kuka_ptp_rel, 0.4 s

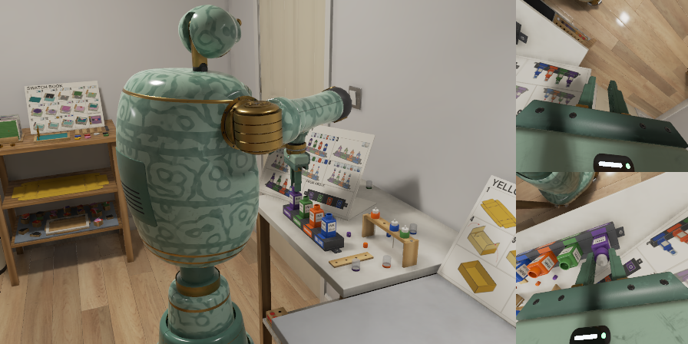R joints 97 -9 -117 73 123 -78 121, 435 83 109, -1 -1 -100, 34 94 -2, 25. L joints 79 72 -81 109 117 -104 77, 420 379 177, 0 -1 -100, -14 99 -1, 24. Torso joints 378. Base. Camera -541 -1065 691, 55 77 -33, 81 -59 -3

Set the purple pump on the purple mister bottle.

R: PTP_REL {A1 0.12, A2 0.00, A3 -0.14, A4 0.29, A5 -0.19, A6 0.32, A7 0.70}
R: GRIP(34.8)
